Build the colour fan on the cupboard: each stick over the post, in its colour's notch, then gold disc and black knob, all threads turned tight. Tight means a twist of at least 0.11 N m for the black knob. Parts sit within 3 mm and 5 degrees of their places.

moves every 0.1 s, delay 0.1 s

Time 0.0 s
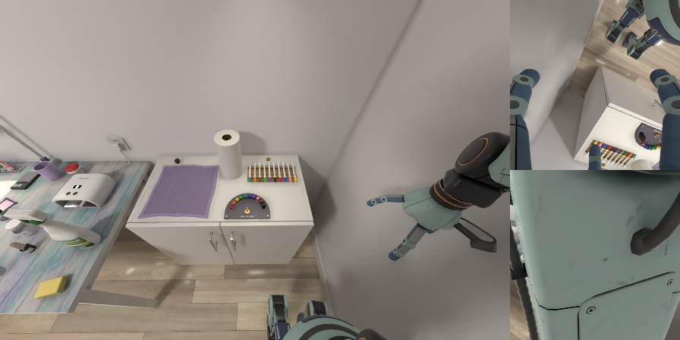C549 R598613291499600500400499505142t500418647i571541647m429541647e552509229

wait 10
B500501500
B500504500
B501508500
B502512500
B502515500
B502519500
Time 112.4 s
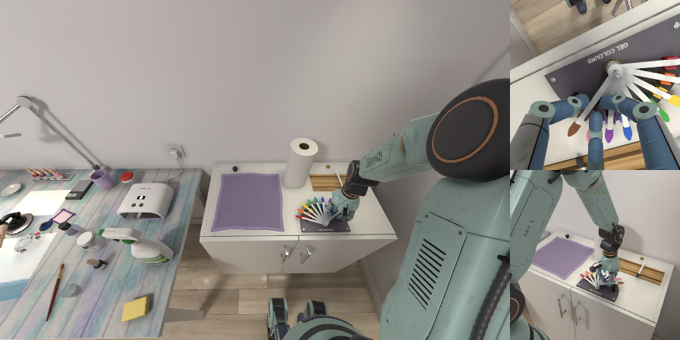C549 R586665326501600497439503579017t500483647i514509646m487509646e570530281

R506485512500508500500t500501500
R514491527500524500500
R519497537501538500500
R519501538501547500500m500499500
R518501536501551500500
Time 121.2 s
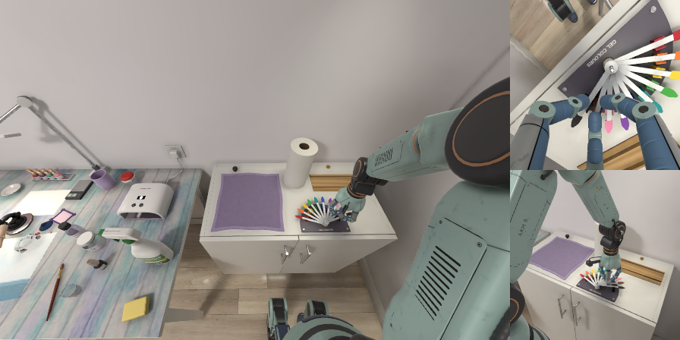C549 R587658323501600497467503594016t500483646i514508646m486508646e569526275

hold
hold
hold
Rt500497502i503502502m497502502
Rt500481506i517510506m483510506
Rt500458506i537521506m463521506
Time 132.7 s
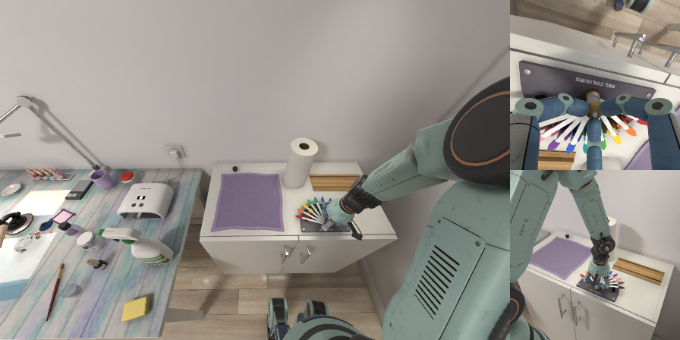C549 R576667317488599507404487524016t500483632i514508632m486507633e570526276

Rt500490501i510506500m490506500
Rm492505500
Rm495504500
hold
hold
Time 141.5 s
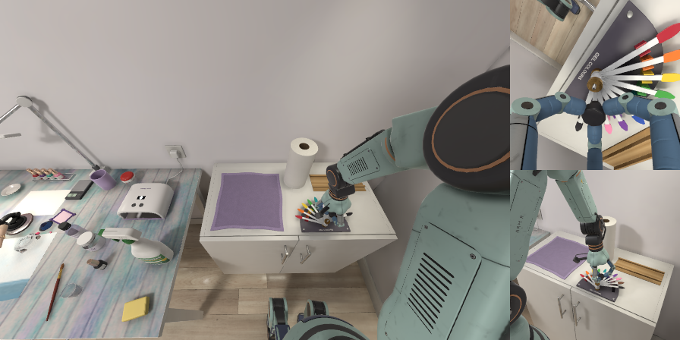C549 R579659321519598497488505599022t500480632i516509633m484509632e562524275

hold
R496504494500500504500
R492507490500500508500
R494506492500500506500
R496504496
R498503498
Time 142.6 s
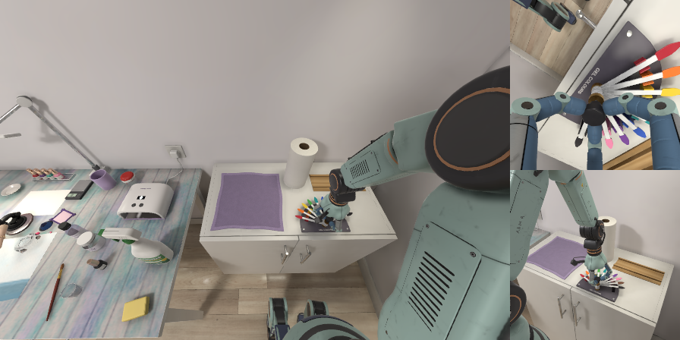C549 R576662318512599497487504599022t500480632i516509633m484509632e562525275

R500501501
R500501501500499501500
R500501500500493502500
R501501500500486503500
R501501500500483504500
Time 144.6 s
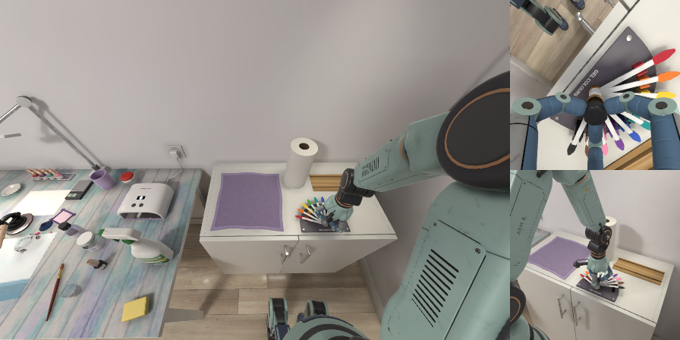C549 R576663318500600500490500600021t500481632i518510633m486509631e566525275

R499501499500557500500
R499501499500557500500
R499501500500557500500
R499501500501558501500t500506497m507497497
R499501500501557500500
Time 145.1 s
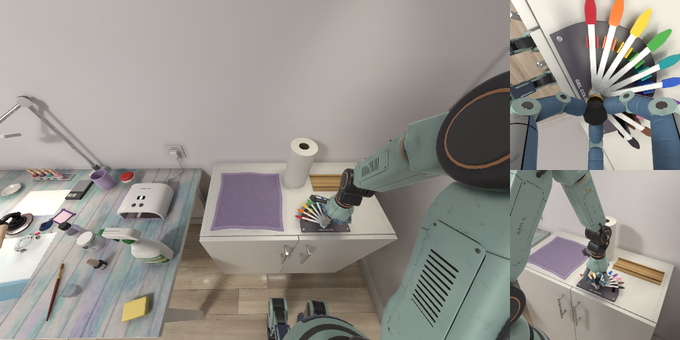C549 R576663317500600499583500556021t500481632i518509633m486509631e566525275

R499501501500557500500
R499501501500556500500
R499501501500557500500
R499501501500557500500
R500501501501557500500
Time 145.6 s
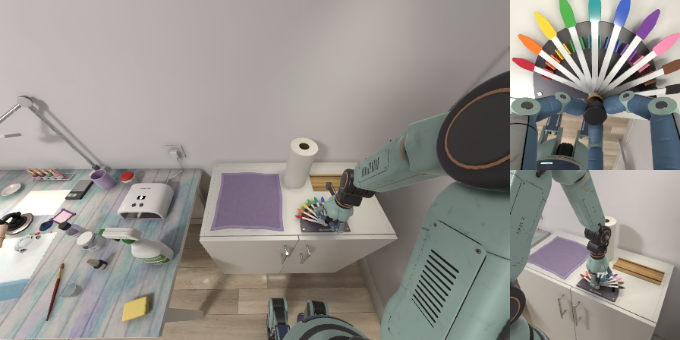C549 R576663317500600500589500454021t500480632i518509633m486509631e566525275

R500501501501558500500
R500501501500557500500i488491491
R500501501500553501500
R501501501500533500500
R501501501500512500500
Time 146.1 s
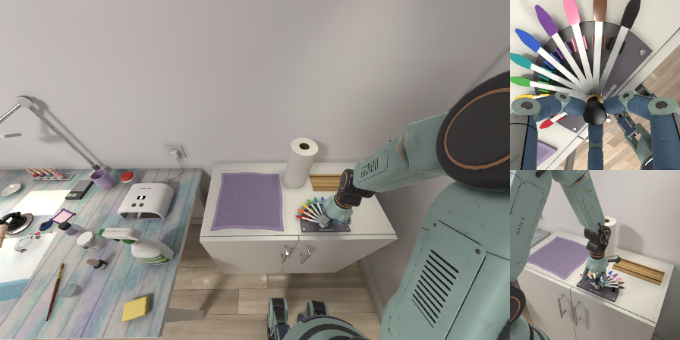C549 R576663317500600500505500400021t500480632i518509633m486509631e566525275

Rm506497498
hold
R500500500
hold
Ri487491490
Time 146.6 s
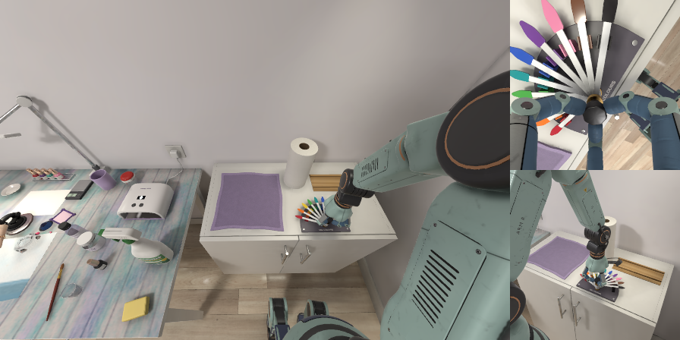C549 R575663317500600500494500400021t500480632i518509633m486509632e565525275

hold
R500500500
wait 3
Ri488492491m505498498
R501501500500499500500t500503499i494496496m502499499
R502501500500497500500t500499500i500500501m500500501
R501501500500490500500t500497500i502501500m498501500
R501501500500481500500t500496500i504502500m497502500
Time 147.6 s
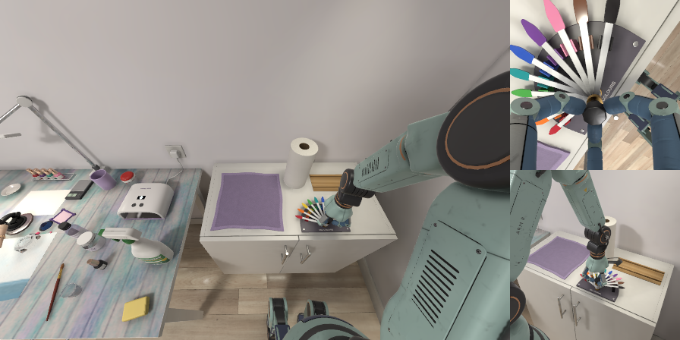C549 R576663317499600500498500400024t500479632i518510634m485508632e566525275

R501501500500464499500t500496500
R501500500500449499500t500499500m498502500
R500500500500444500500
R501500500500443500500m497502500
R501500500500443500500i500500499
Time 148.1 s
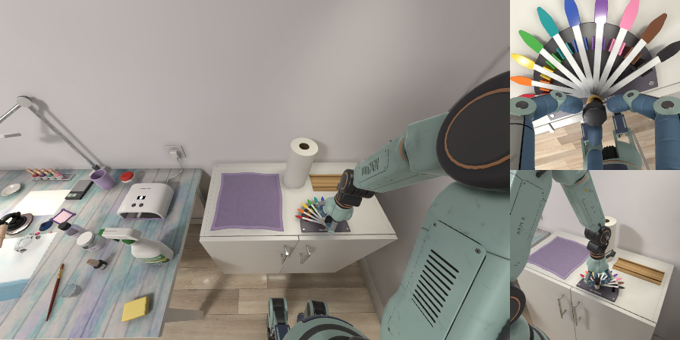C549 R576664317500600500572500431031t500476632i522512634m481511632e566525275

R500500500500441500500
R500500500500441499500
R500500501500443499500
R500500501499442500500
R500500500499442500500
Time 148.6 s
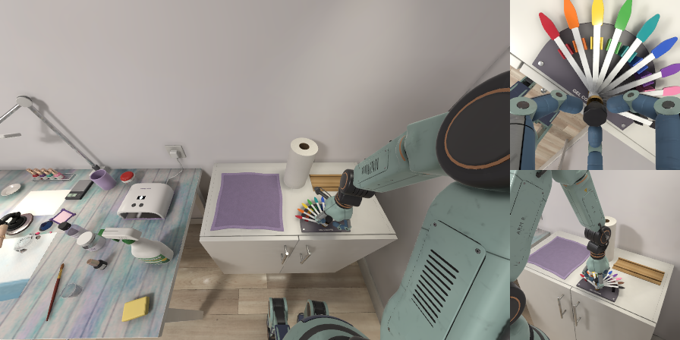C549 R576664317500600500594500533032t500476632i521512633m479512632e566525275

R501500500500442500500
R500500501500442500500
R500500501500443500500
R500500501500441499500
R500500500500442499500
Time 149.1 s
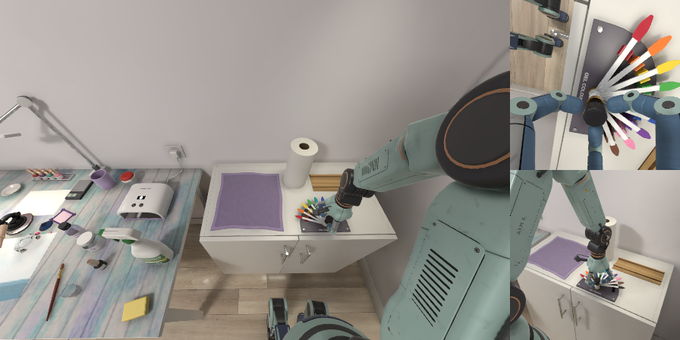C549 R576664318500600500513500599032t500476632i521512633m479512632e566525275

R499500500500442500500
R499500500500441500500
R500500500500442499500
R500500500499442499500
R499500500499441500500
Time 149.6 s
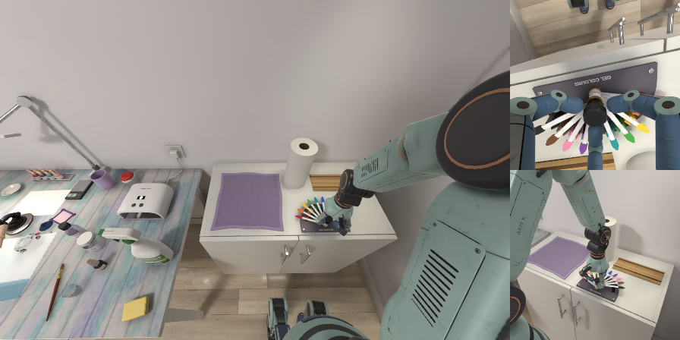C549 R576664318500600501418500558032t500476632i521512633m479512632e566525275

R499500500500441500500
R500500500500443500500
R500500500500442499500
R500500500500441499500
R500500499500442500500
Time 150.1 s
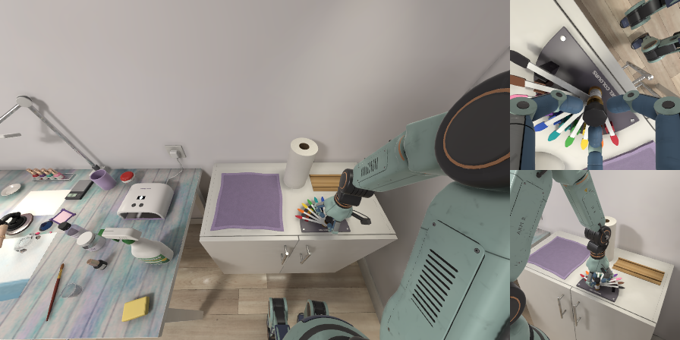C549 R576664318500600500412500453032t500476632i521512633m479512632e566525275

R500500499500445500500
R500500499500467500500
R500500500500488500500
hold
hold
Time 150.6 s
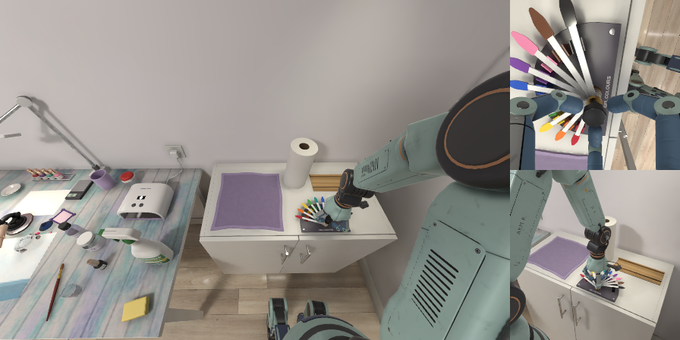C549 R576664317500600500457500410032t500476632i521512633m479512632e566525275

R500500500500501500500t500505500i495498500m504498500
R500500500500503500500
R500500500500510500500m504498500
R500500500500520500500t500498500i498499500m504497500
R500500500500536500500t500499500i499500499m499500500
R500501500500551500500t500502498i496497497m503498498
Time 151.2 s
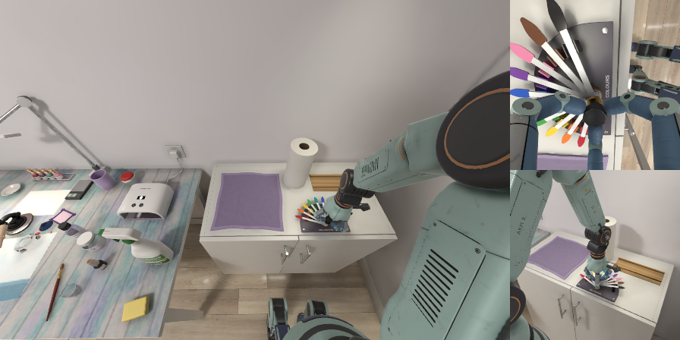C549 R576664317500600500443500418025t500479633i518510633m483510633e566525275

R500501501500556500500t500506497i492495495m507496495
R500500501500558500500t500507496i490494494m509494494
R500500501500559501500t500506497i490495494
R501500501501558501500
R501500500500559500500
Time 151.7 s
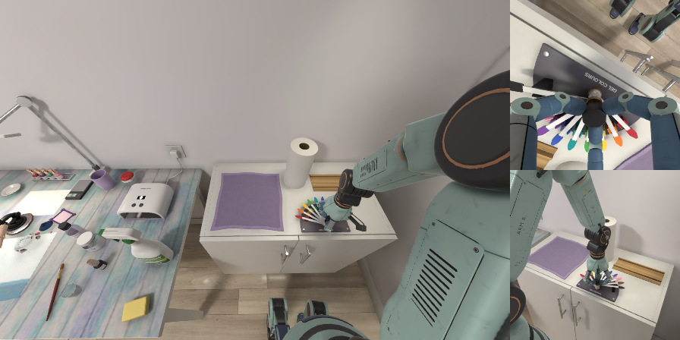C549 R576664318500600500400500507022t500480631i517508632m484510631e566525275

R501500500500558500500
R501500500500558500500
R501500500500558501500
R501500500500559501500
R501500500500559500500
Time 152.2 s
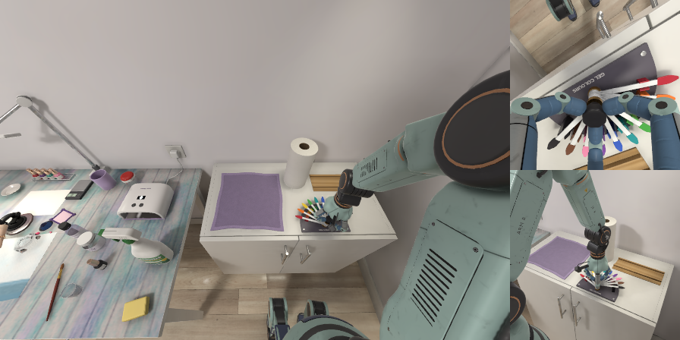C549 R576664318500600500461500592022t500480631i517509632m484510631e566525275

R501500499500558500500
R501499499501559500500i490497494
R501500499501558500500
R501500499500558501500
R500499499500559501500
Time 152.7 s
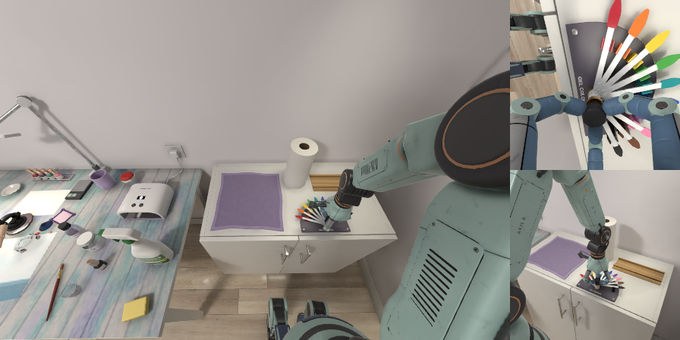C549 R576664318501600500565500576022t500480631i516509632m484510631e566525275

R500500499500558500500
R500500499501558500500
R500499499501559500500
R500499499500559500500
R499500499500559501500
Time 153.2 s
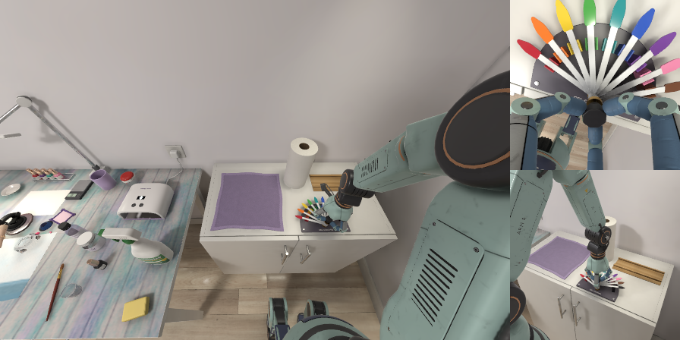C549 R576664317500600500597500476022t500480631i516509632m484510631e566525275

R499500499500558500500
R499499499500558500500
R499499500500558500500
R499499500500554500500
R499499500501534500500
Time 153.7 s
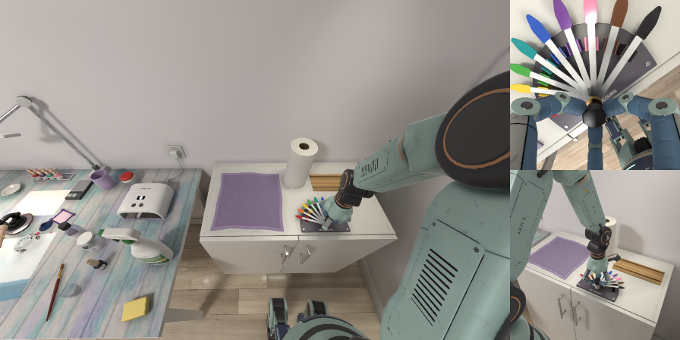C549 R576664317500600500522500402022t500480632i516509632m484510631e566525275

hold
R499499500500502500500
hold
hold
R500499500500499500500t500504498i492497496m506496497
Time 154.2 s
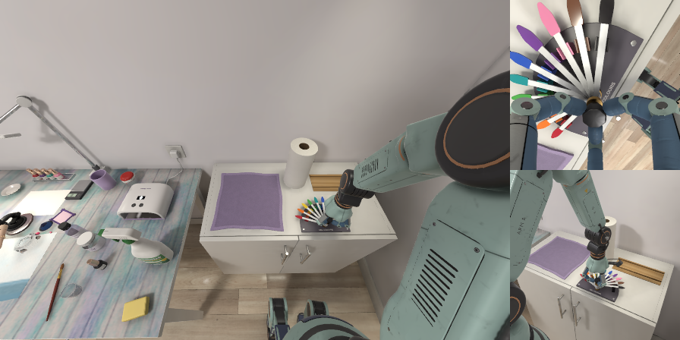C549 R576664317500600500491500400022t500480632i516509632m484510631e566525275

R500499500500496500500t500501499i497499499m502499499
R499500500500489500500t500499500i501500500m499500500
R499500500500480499500t500497500i503501500m498502500
R500500500500464499500t500497500i503502500m497502500
R500500500500450500500
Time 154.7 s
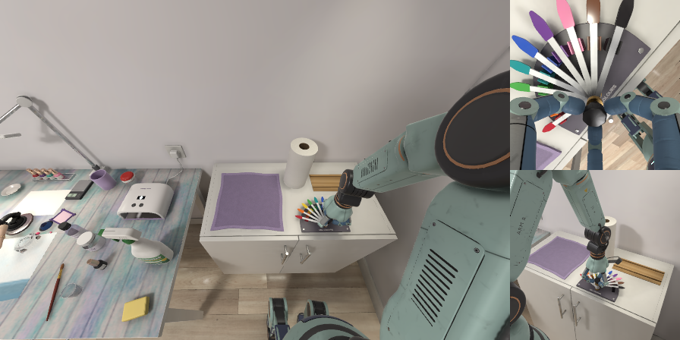C549 R576664317500600500516500401027t500478632i519511632m482511632e566525275

R501500499500444500500
R501500499500441500500
R501500500500441500500i501501500m499500500
R500500501500441499500
R500500500500442499500m499500500
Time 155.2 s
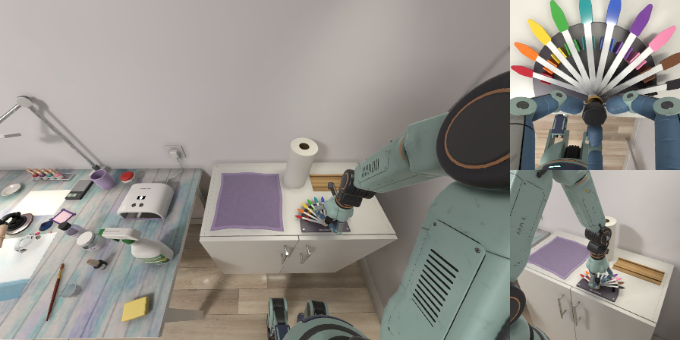C549 R576664317500600500594500466031t500476632i520512632m480512632e566525275

R500500500499442500500
R501500500499441500500t500500501
R501500501500441500500
R500500501500442500500
R500500501500443499500
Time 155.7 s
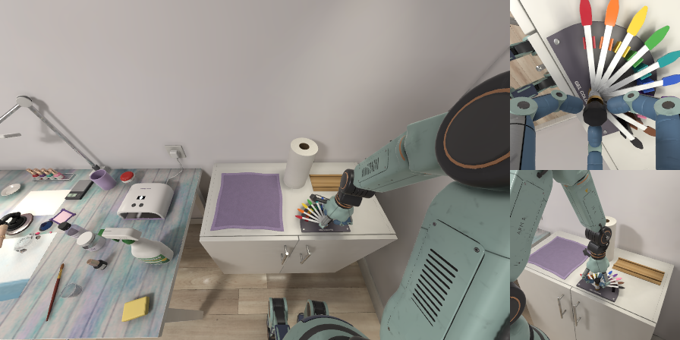C549 R576664317500600500573500569032t500476633i521512632m479512632e566525275

R500500501500441499500
R500500500500442500500
R499500500500441500500
R499500500500442500500
R500500500499443499500
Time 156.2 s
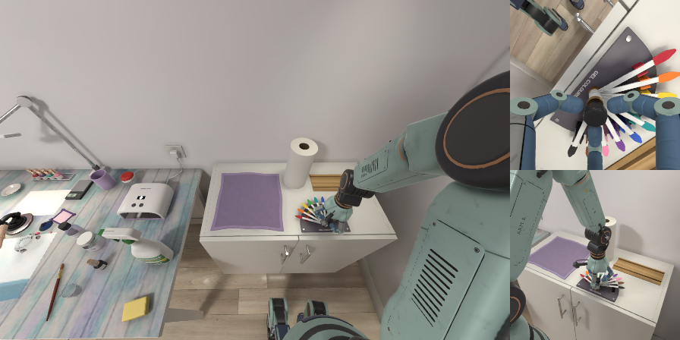C549 R576664318500600500471500596032t500476633i521512632m479512632e566525275

R500500500499441499500
R499500500500442500500
R499500500500442500500
R500500500500441500500
R500500500500441500500
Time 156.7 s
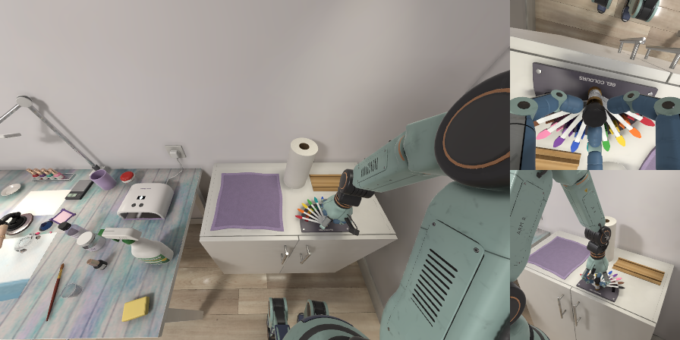C549 R576664318500600500402500518032t500476633i521512632m479512632e566525275

R500500500500441499500
R500500499500442499500
R500500499500442500500
R500500500500445500500
R500500500500466500500
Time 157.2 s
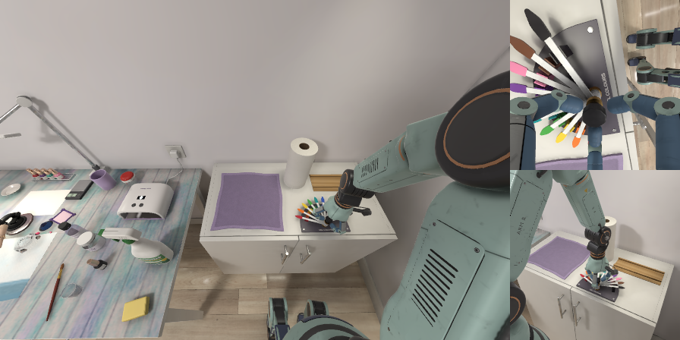C549 R576664317500600500440500420032t500476633i521512632m479512632e566525275

R500500500500488500500
hold
hold
R500500500500501500500t500505500i496497500m504498500
R500500500500503500500
R500500500500510500500t500505500i496497500
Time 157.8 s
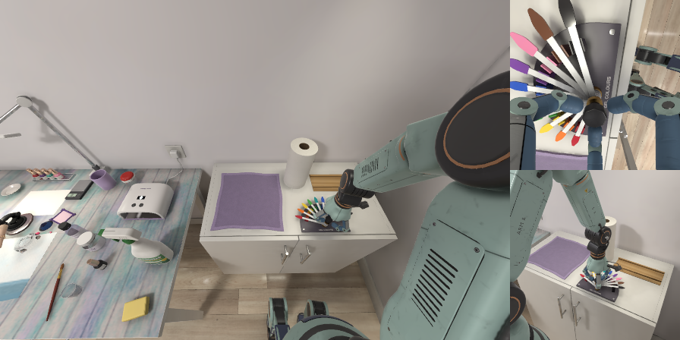C549 R576664317500600500456500410030t500477633i520512633m480512632e566525275

R500500500500520500500t500499499i496498500m504498500
R500500500500536500500t500500499i498499499m502499499
R500500500500551500500t500504497i494497496m505497496
R500501500500556500500t500507496i491495494m508495494
R500501501500559500500t500507496i490495494m509494494
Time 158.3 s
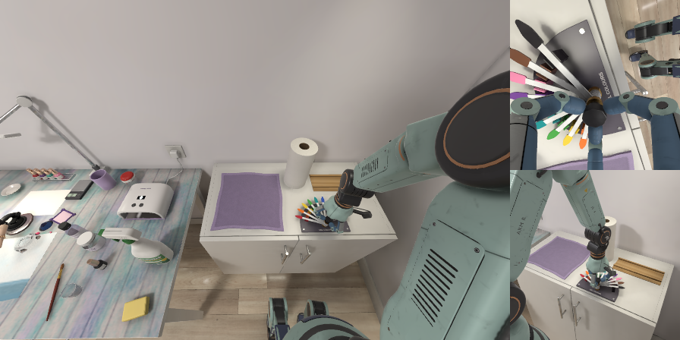C549 R576664318500600500417500444024t500479632i517509633m483510632e566525275

R500500501500559500500
R500500500500557500500t500506497
R501500500501558501500
R501500500501559501500m508494495
R501500500500558500500
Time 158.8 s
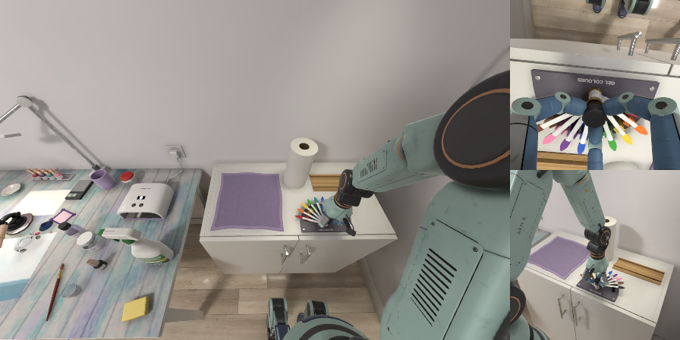C549 R576664318500600500413500549022t500480632i517509632m484510631e566525275

R501500500500558500500
R501500500500558501500
R501500500500559501500
R501500499500559500500
R501500499500558500500
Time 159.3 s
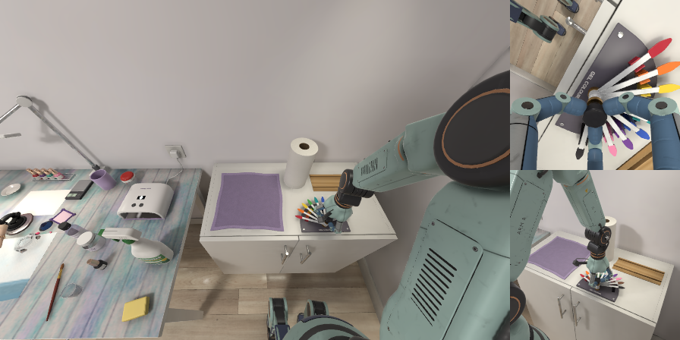C549 R576664318500600500506500600022t500480632i517509632m484510632e566525276

R501500499501558501500
R500500499501558501500
R500500499500558500500
R500500499500557500500
R500499499500559500500
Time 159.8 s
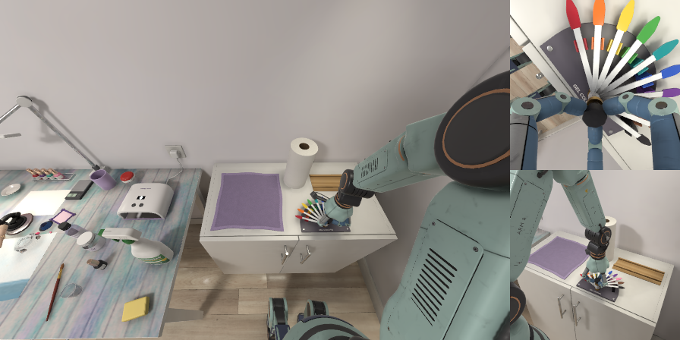C549 R576664318500600500591500541022t500480632i517509632m484509632e566525276

R500499499500558501500
R500500499500558500500
R500500499500558500500
R499500499501558500500
R499500499501559500500
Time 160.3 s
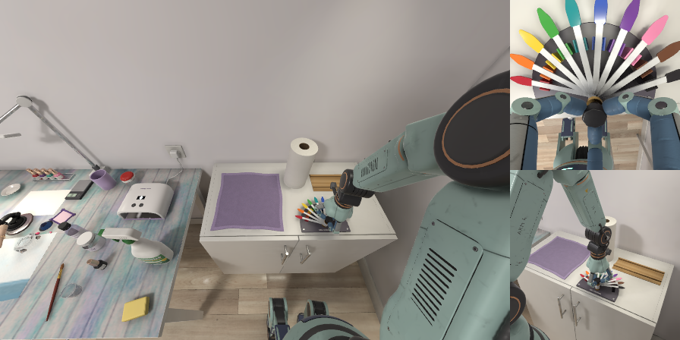C549 R576664317500600499577500436022t500480632i517509632m484509632e566525276

R499499500500558500500
R499499500500555500500
R499500500500535500500
hold
hold
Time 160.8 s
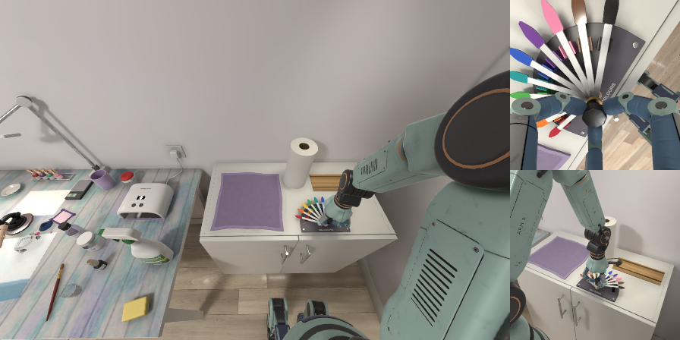C549 R576664317500600500492500400022t500480632i517509632m484509632e566525275

hold
R500499500500499500500t500503499i495498497m504497498
R500499500500497500500t500499500i499500500m501500500
R500500500500489500500t500498500i502501500m498501500
R500500500500480500500t500496500i503502500m497502500
R500500500500464500500
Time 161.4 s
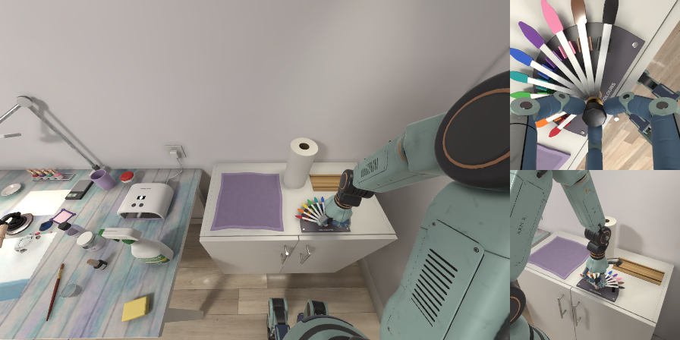C549 R576664317500600500499500400025t500478632i518510633m483510632e566525275

R500500500500449500500
R500500500500443500500i502501500m498501500
R501500500500442500500
R501500500500441500500i501501500
R500500500500441499500
